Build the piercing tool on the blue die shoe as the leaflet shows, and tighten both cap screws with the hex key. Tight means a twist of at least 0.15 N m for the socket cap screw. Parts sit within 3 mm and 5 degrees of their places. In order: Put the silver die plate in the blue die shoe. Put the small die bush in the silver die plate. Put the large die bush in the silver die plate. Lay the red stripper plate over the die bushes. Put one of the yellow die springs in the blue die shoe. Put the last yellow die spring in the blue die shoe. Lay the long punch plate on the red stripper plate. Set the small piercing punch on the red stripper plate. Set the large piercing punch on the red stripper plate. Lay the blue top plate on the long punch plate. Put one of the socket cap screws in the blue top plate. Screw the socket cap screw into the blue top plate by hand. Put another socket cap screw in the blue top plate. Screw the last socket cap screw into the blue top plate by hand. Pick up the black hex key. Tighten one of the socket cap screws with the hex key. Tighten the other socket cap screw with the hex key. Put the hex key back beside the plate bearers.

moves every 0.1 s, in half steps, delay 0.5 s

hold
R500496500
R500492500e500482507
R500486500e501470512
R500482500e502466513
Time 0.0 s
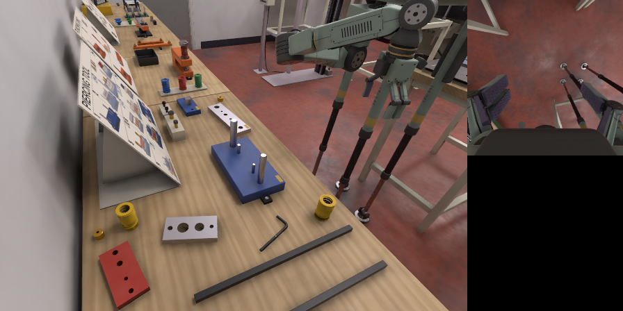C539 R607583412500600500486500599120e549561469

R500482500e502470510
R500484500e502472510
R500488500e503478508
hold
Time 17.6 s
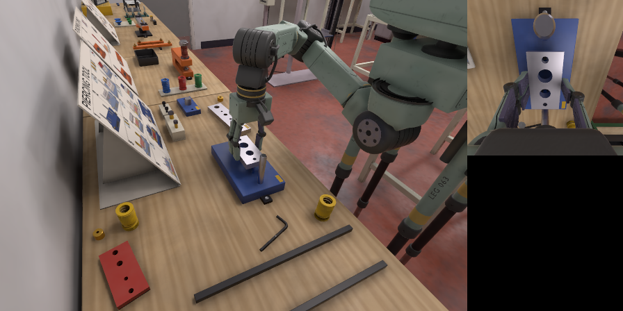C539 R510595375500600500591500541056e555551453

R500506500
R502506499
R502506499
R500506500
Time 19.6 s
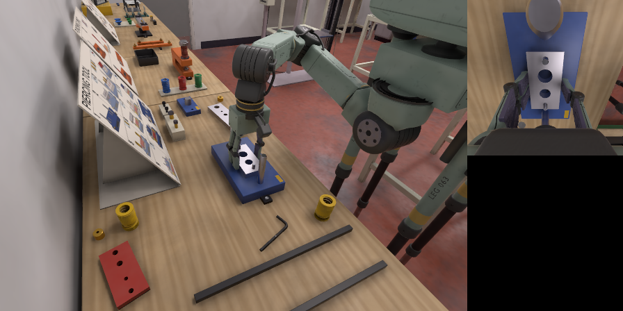C539 R510603375500600500591500541056e554554454

R501494502
R501484502
R500470500501500502500
R495460493501498504500
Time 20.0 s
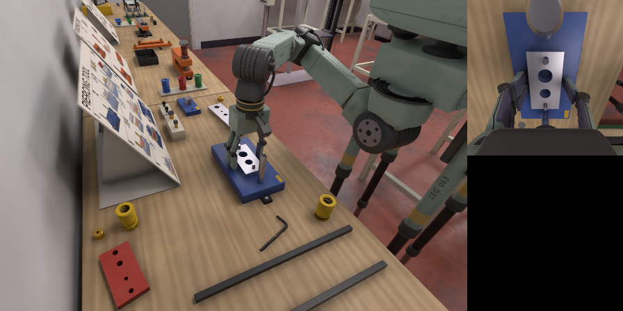C539 R510603375500600500591500541068e554554454

R487460485500492510500
R473466475500484517500
R457476464500476527500
R448488454499472533468
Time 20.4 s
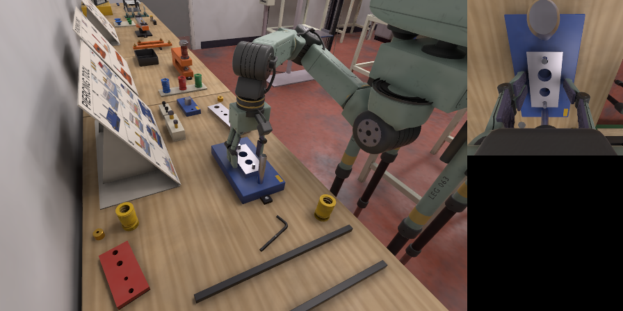C539 R510599376500600500591500541068e554552453

R439494445499468537500
R438498443501466536500
R437498442503464532500
R436500445505466524500
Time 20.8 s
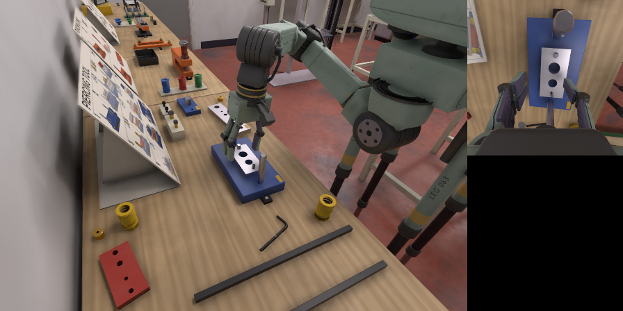C539 R505592371488599499586511550068e552550451

R436500445506466515500
R435500446510466510500
R435500446510466507500
R437500449510468507500
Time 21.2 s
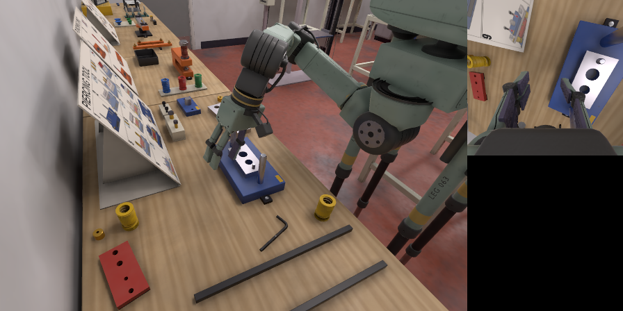C539 R492591359465594494567529569049e544551446

R435500450510466507500
R433500450510466507500
R431500451510466507500
R432500452512468506500
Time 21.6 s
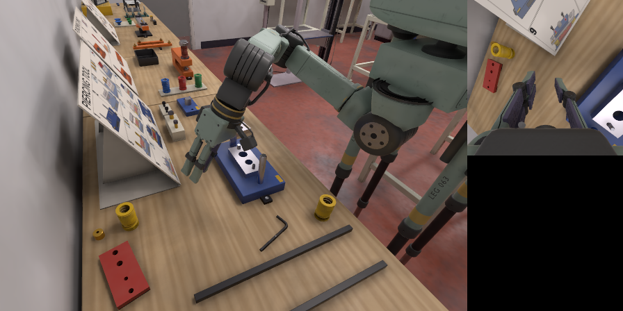C539 R479591348460591491546528584036e534551437

R433500454512468504500
R429500455514468500500
R427504459517468496500
R427510463517468490500
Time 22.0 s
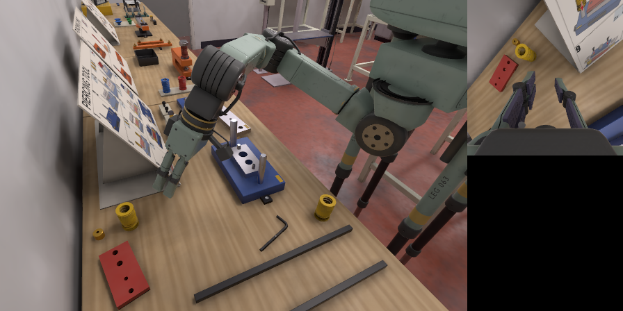C539 R465591338459590488523523595036e525551427

R429520469520468486500
R431532475518470485500
R441542483515474487500
R455542492510482490500
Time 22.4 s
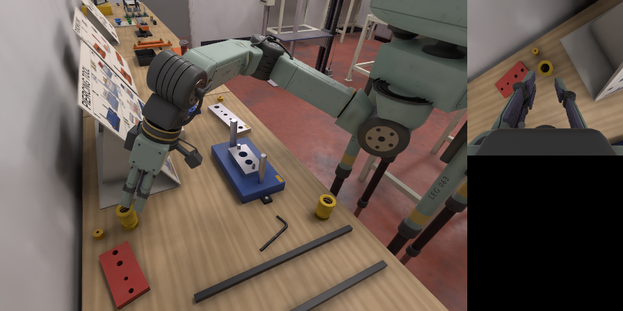C539 R451591329462592488501513599036e517552413

R470530496507488495500
R483520500504494499500
R493510500
hold
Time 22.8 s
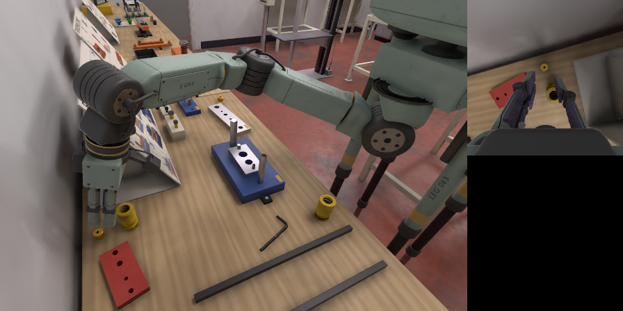C539 R437597323475597493481502598036e510556395

R500500500500500500500
hold
hold
R500504497
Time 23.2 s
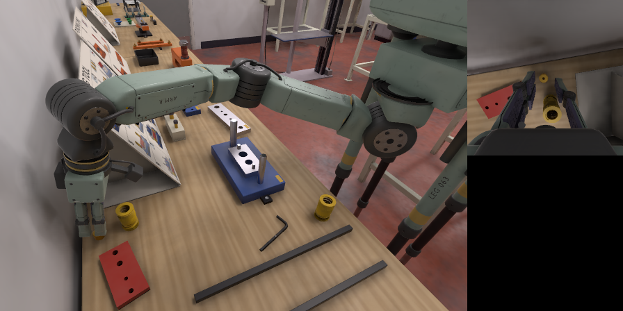C539 R433602323478597495475499597036e509558390

R499510496497500500500
R501522494
R500528497
R502528499500498500500
R500520500
R500512500
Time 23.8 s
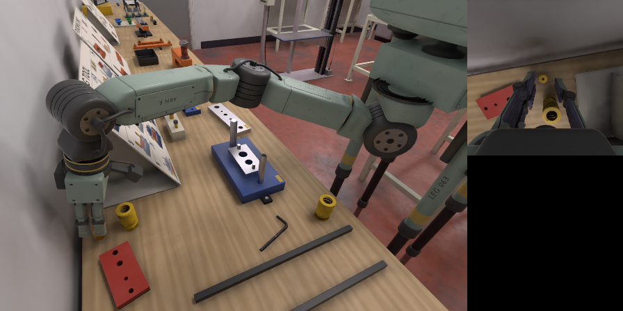C539 R433602323478597495475499597036e508559390

hold
hold
R500498500500500500464
hold
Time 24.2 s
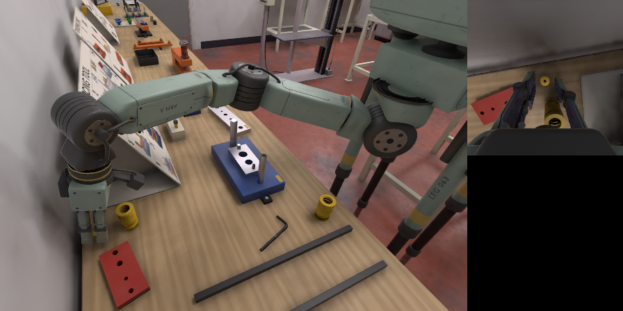C539 R433608322478597494474500597036e508561391

hold
hold
hold
hold
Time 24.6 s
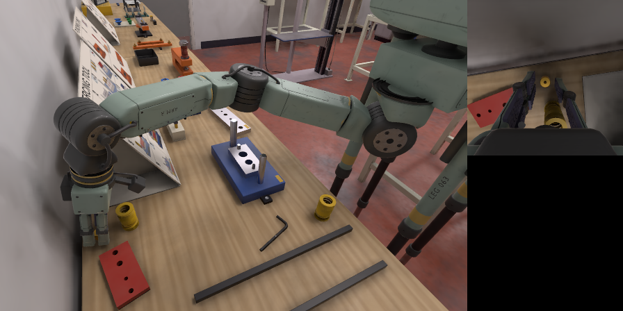C539 R433609322478597494474500597036e508561391

hold
hold
hold
hold
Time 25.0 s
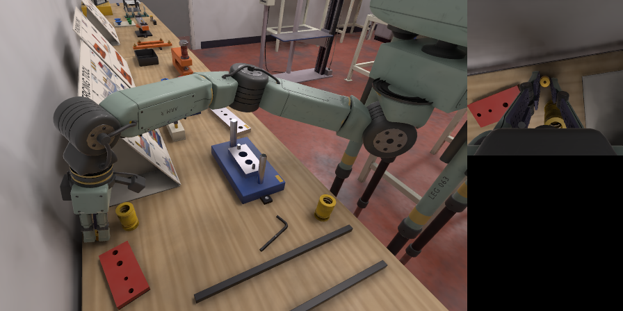C539 R433608322478597494474500597018e508561391

hold
hold
R500500500
R500496500500500500530
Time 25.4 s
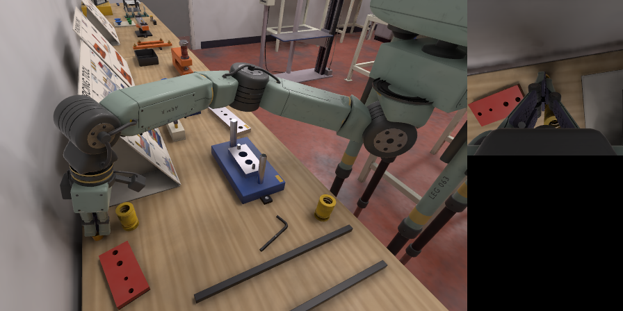C539 R433608322478597494474500597000e508561391

R500488500
R500480500500500497500
R498480501503498493500
R497484500505494489500
R497488500505492487500
R497492500504492488500
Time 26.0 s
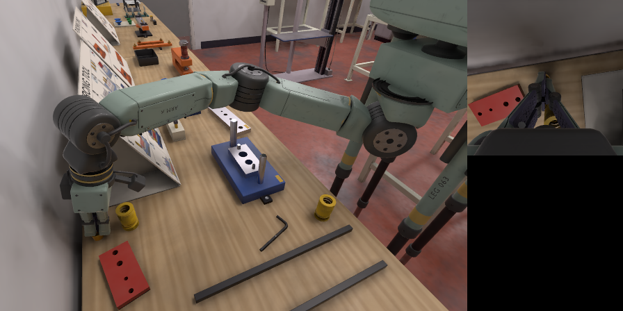C539 R433607322478597494474500597000e508560391

R498496501501494492500
R500498500
hold
hold
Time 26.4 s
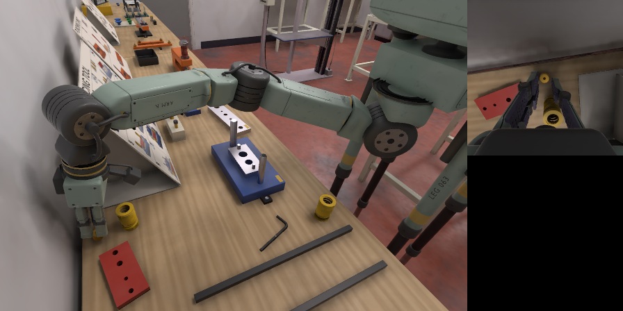C539 R433603322484599495472500596033e508559385

R499506498500498500500
R496514498
R496524498503498500500
R498528497503498500500
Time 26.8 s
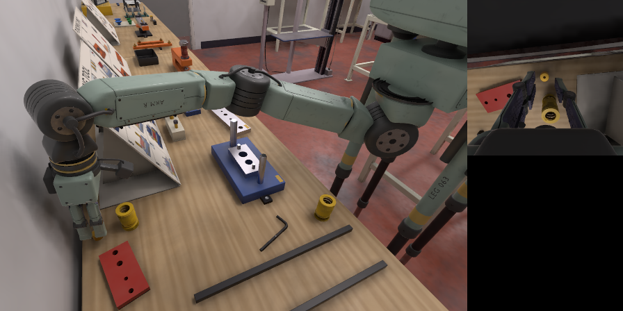C539 R432602322489599496468501595036e508559382

R500528497
R500520500
R498512501
hold
